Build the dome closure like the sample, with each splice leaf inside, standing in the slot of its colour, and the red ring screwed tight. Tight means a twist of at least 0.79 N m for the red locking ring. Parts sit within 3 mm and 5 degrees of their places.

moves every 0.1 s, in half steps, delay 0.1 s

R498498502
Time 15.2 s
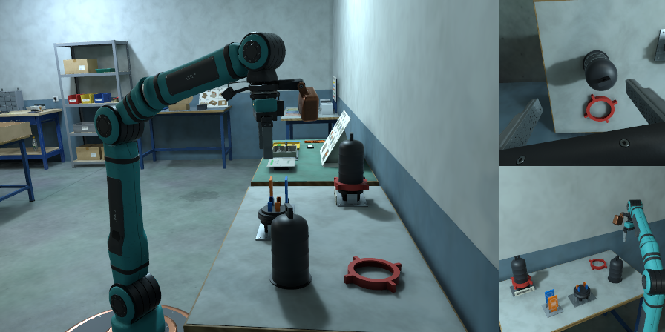C514 R508552491500600500495500600110

E493510
E476535
E454568
E436595
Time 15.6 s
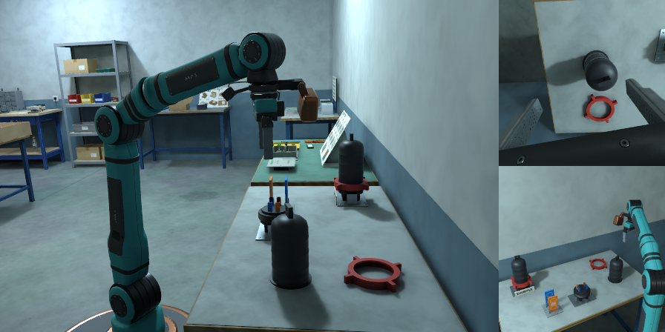C514 R508552491500600500495500600110

E430603
E439590
E460559
hold
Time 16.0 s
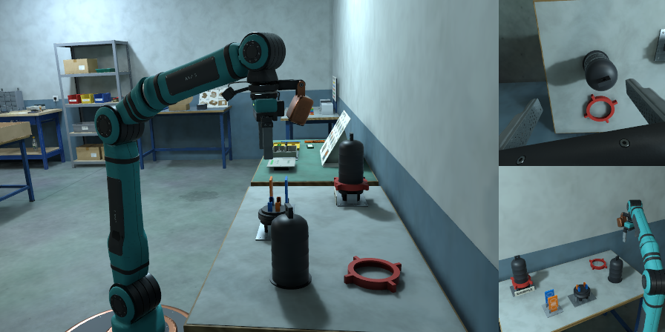C514 R508552491500600500495500600110

hold
hold
hold
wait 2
R504512544500498500460
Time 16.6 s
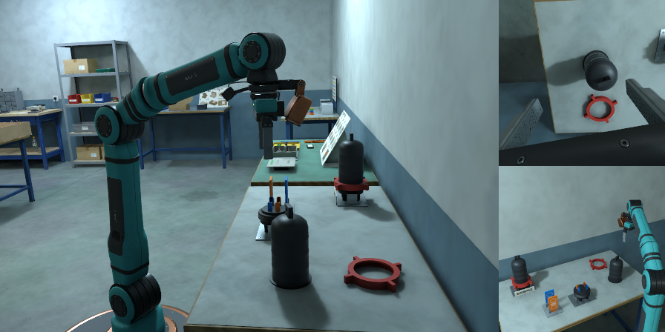C514 R508552491500600500495500600110

R512526589500494500460
R517538629500486500460
R519544639500478500460
R522548644500468498460
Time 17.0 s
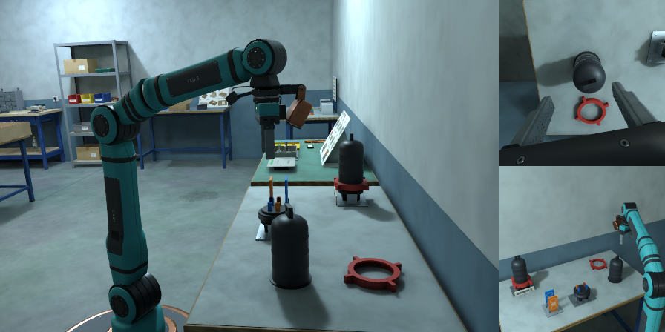C514 R510557506500600500490500599059

R522548646500460498478
R521546646500454498500
R522546645502452500500
R522548646502452501500
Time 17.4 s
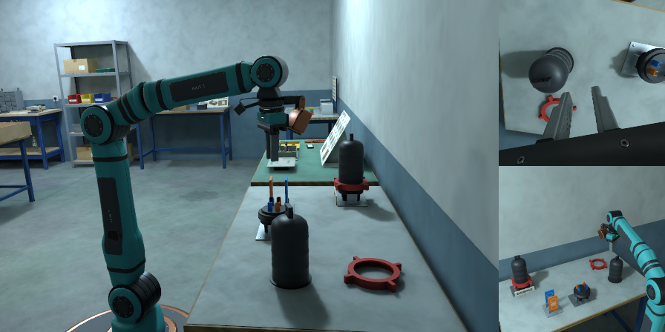C514 R514566532500600499465501594026

R522548645503452499500
R520548647503452499500
R520548645503452499500
R522548645503452500500
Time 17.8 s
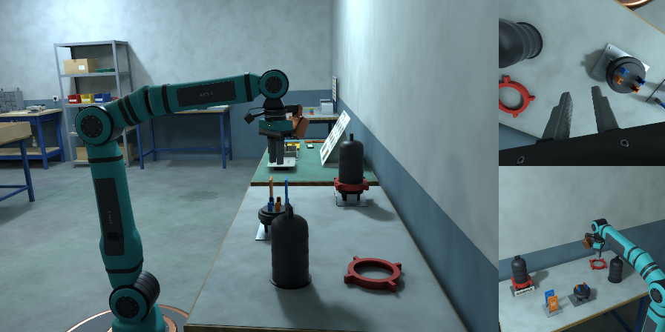C514 R519575558500600499439501579026

R522548646503452500500
R523548647503452500500
R523548646501452499500
R524548646502452499500
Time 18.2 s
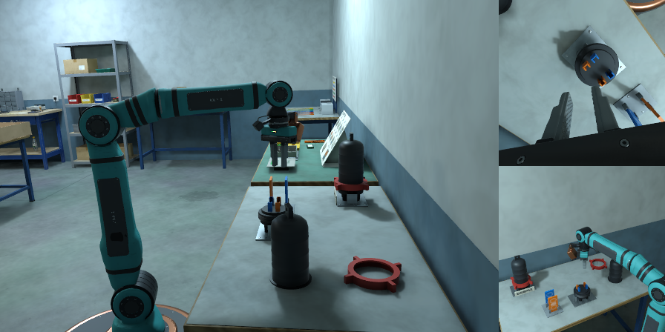C514 R523585584500600499418500558026

R522548646502452499500
R523548645503452501500
R522548644503456501500
R524548645503462501500
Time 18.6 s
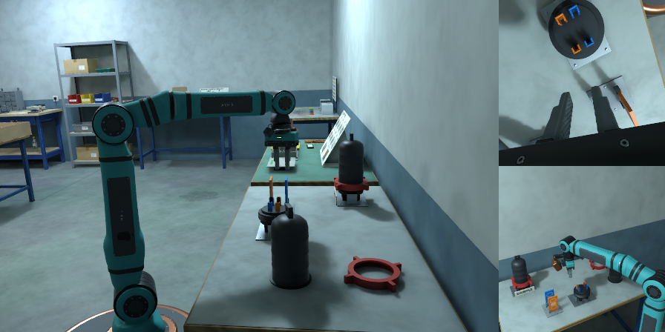C514 R527594611500600499405500531026

R521548642502470499500
R519542627502482500500
R515534603502490500500
R510520563
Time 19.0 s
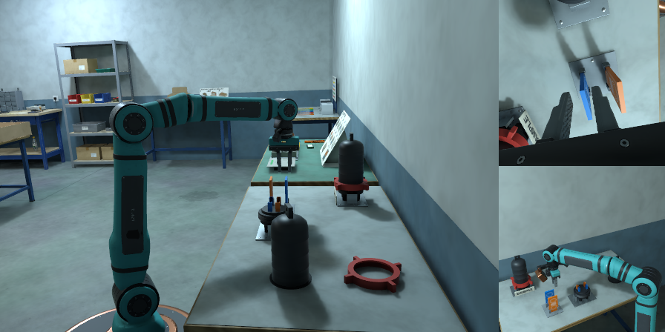C514 R531602635500600499401500515026

R504508528
hold
hold
hold
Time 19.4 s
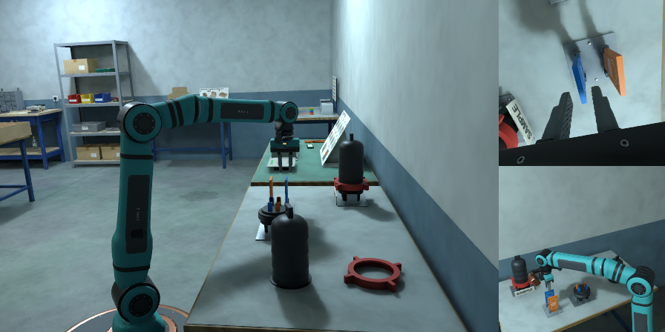C514 R532604641500600499401500514026

R500498500
hold
R498496498
R497494496
hold
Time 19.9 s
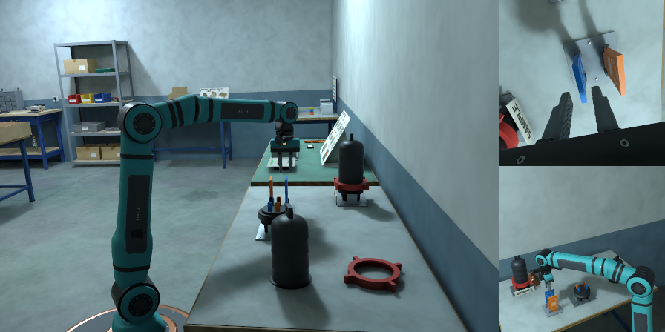C514 R532604641500600500401500514026

hold
hold
R499524494
R501550492
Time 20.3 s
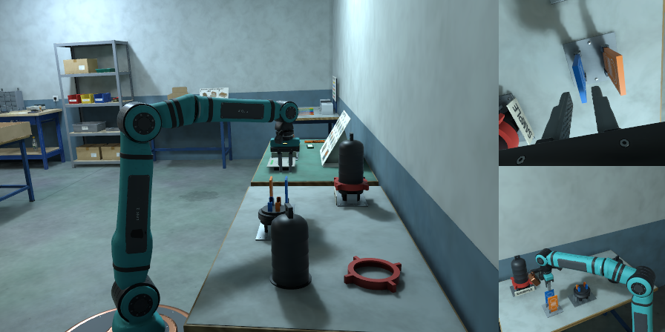C514 R532605641500600500401500514026

R501566492
R499560494
R497544496
R498530498502500498500
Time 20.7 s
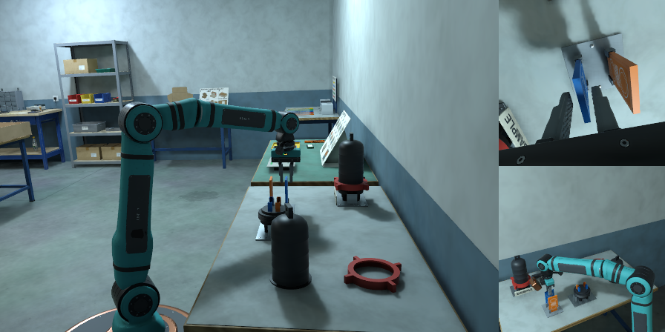C514 R533616640500600500401500514026

hold
R498504498
hold
R498498498500500500474
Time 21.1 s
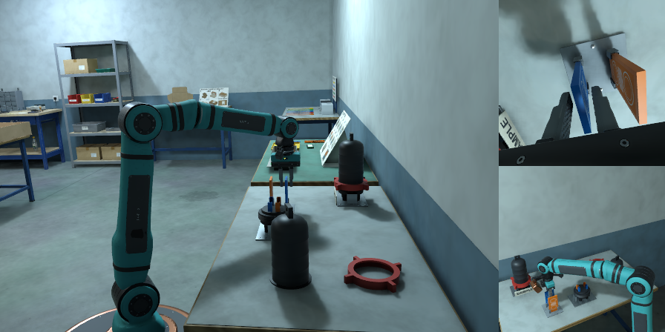C514 R533618640500600500401500514026

hold
hold
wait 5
R497496496
hold
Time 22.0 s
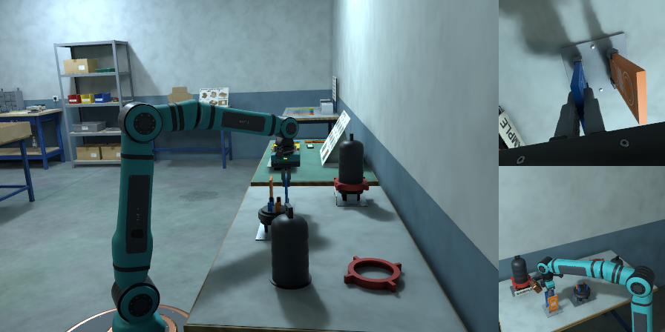C514 R533618640500600500401500514007

hold
hold
R498460498
R497420496
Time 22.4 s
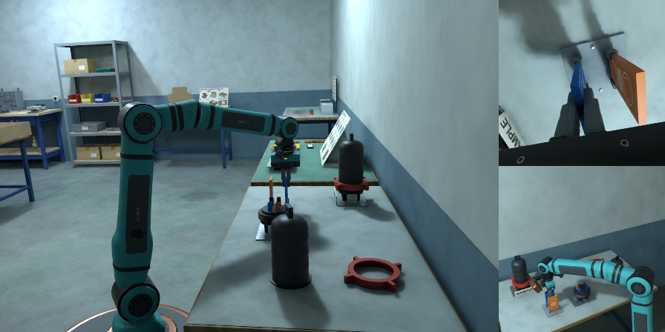C514 R532617640500600500401500514007

R494384487
R490378471
R480392444
R470412417
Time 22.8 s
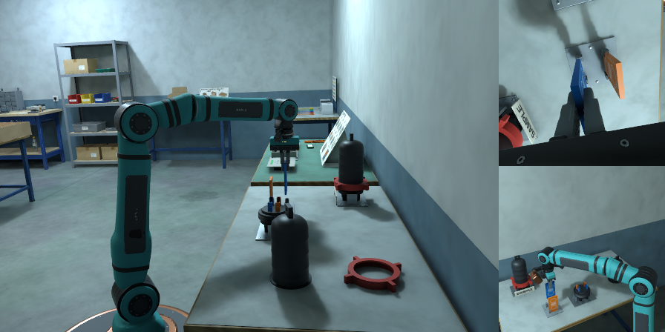C514 R531597636500600500401500514007

R463440392
R459460381
R456476375
R454482375
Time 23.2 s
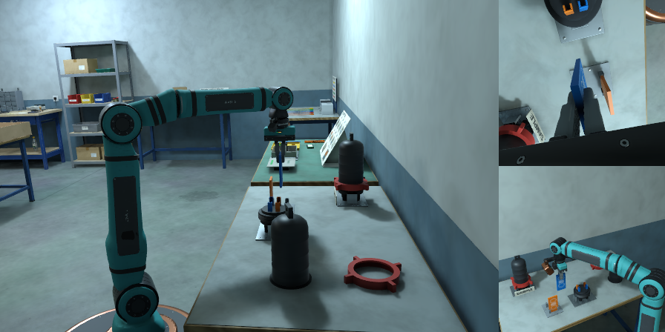C514 R524588615500600501401500514007

R454482375
R456484377
R462484390
R469488409
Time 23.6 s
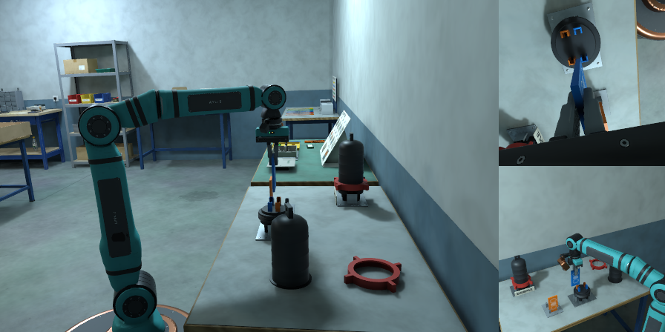C514 R516585594501600501401500514007

R480492444
hold
R497500494
hold
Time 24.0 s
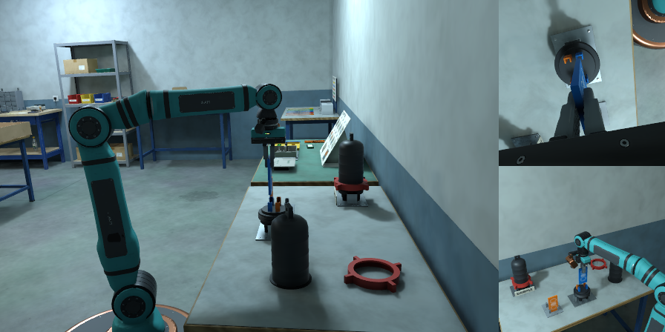C514 R514585587500600500401500514007

hold
R496516501
R496532503
R498536502
R498530502
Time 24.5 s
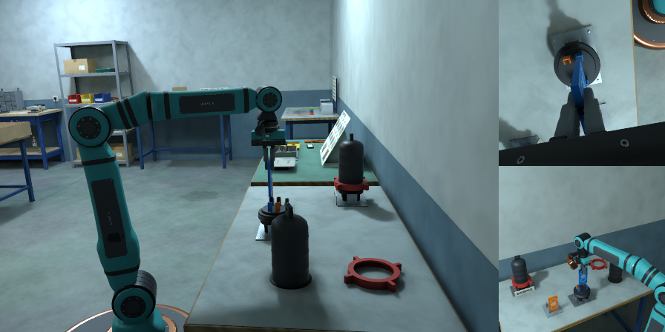C514 R514588587500600500401500514007

R498530500
R498536500
R498540498
R498538500
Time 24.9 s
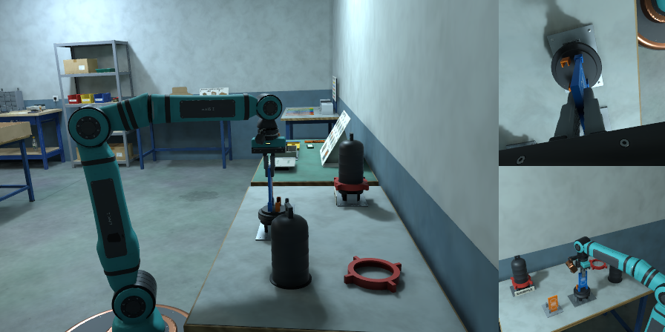C514 R514595587500600500401500514007

R498526500
hold
hold
R498502498500500500519
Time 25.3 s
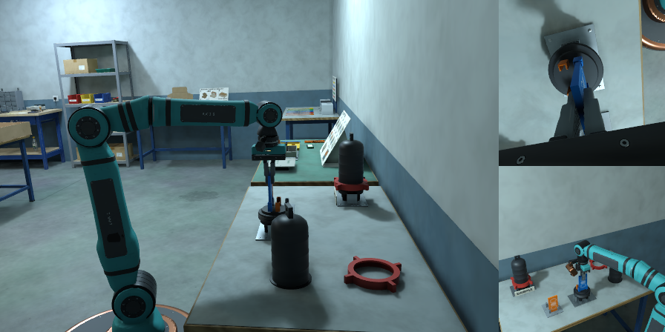C514 R514599587500600500401500514007

hold
hold
R498498500
R498490500
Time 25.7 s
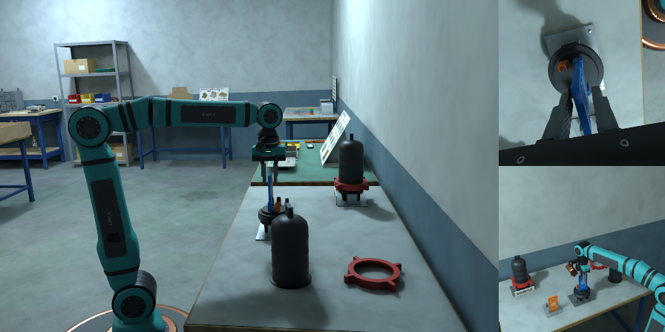C514 R514599587500600500401500514026

R500460500
R498422502
R501394518
R499392538
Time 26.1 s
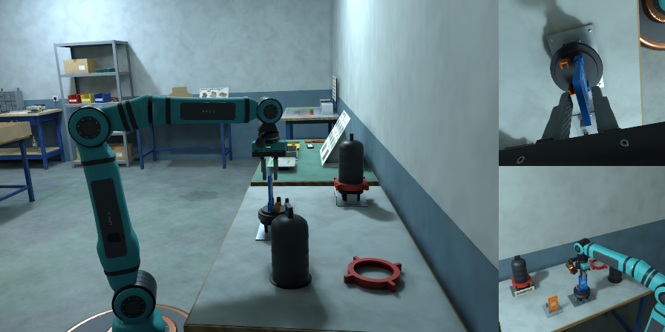C514 R514591587500600500401500514026

R503434574
R504484602
R507528618
R507548620
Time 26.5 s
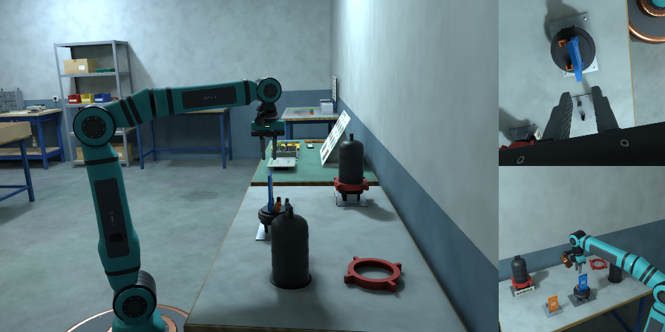C514 R515581601500600500401500514026

R505556619
R505560620
R505560619
R506560616
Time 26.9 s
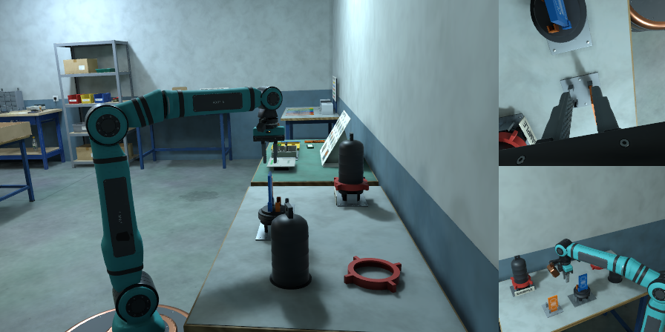C514 R516591622500600499401501514026

R504554602
R504544584
R501526552
hold
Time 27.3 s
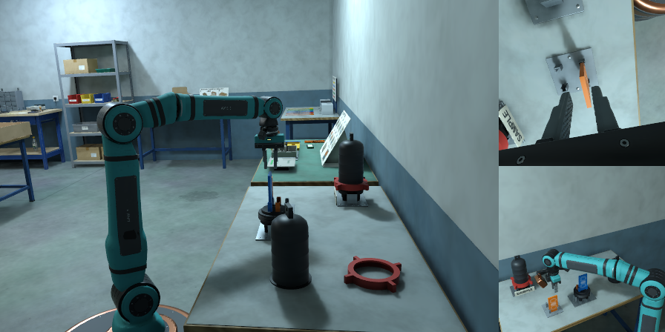C514 R518600640500600499401500514026

hold
hold
R498498498
R498504498
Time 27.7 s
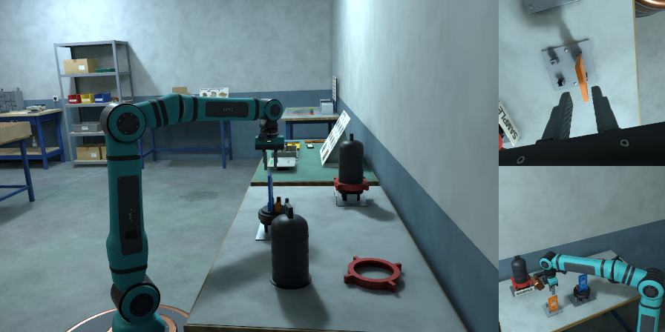C514 R518601642500600500401500514026

R498526498
R498550498
R498562500
R498560498
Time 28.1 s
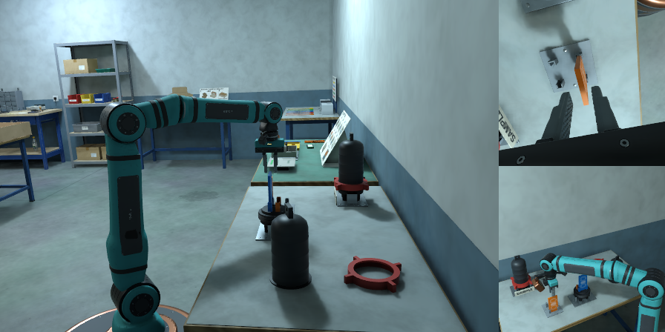C514 R518607642500600500401500514026

R496544499
R498528498
R498514498
hold
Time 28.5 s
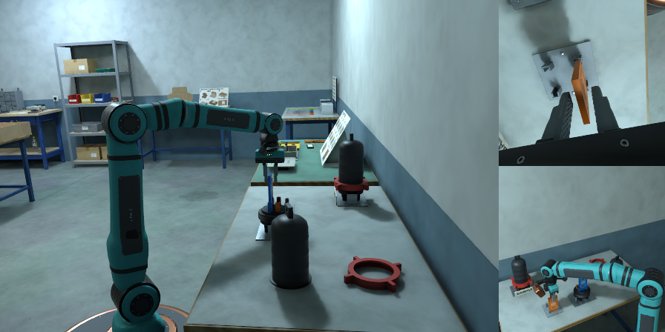C514 R517615642500600500401500514026

hold
R498496498500500500474
hold
hold
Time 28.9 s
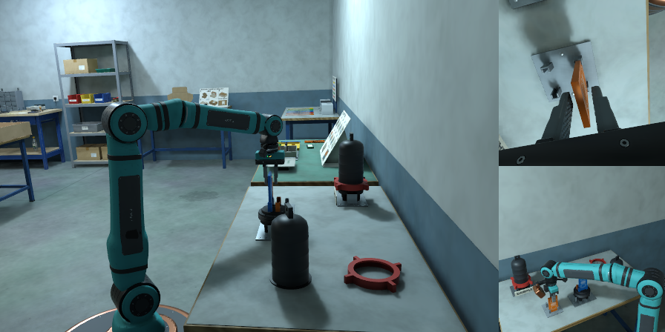C514 R518616642500600500401500514012

hold
hold
hold
R498458498
R499418496
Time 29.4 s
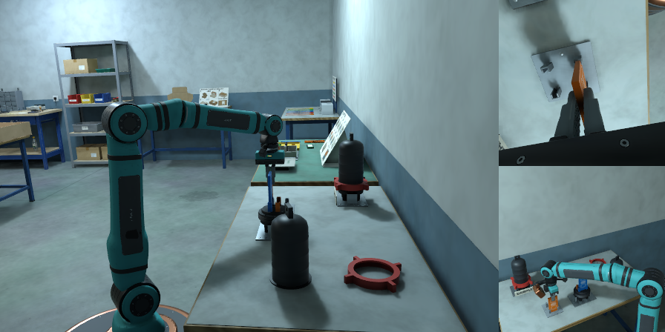C514 R518615642500600500401500514007

R500382488
R504374473
R510386444
R517404417
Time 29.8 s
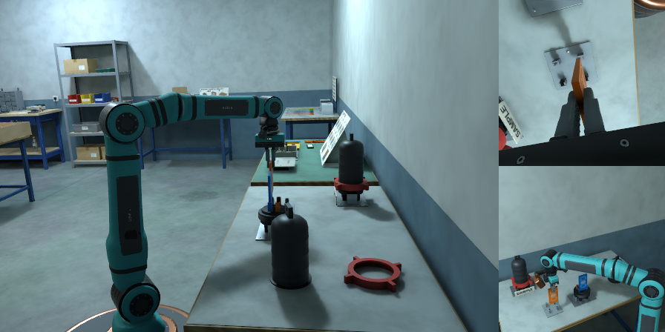C514 R518593638500600500401500514007

R521434390
R523454376
R516472367
R507480364
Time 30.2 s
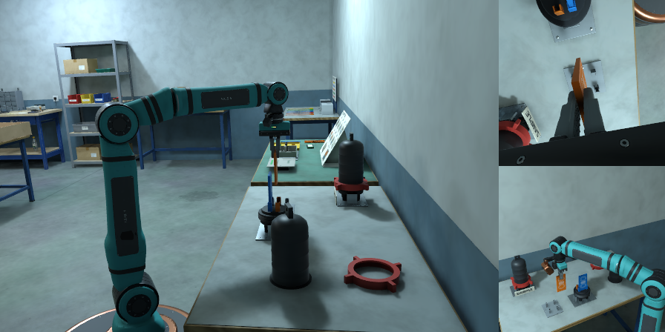C514 R522584617500600501401500514007

R497488363
R491494366
R487496379
R486498401
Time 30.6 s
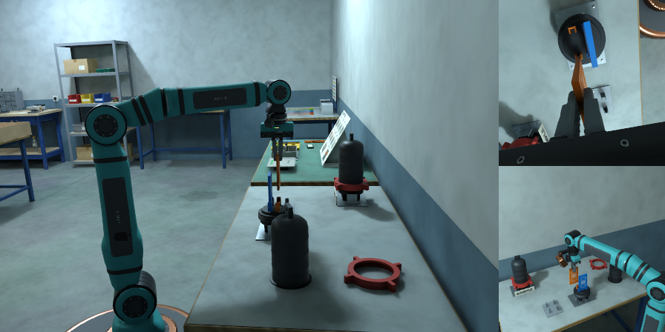C514 R522582594500600501401500514007

R489500439
R494500471
hold
hold
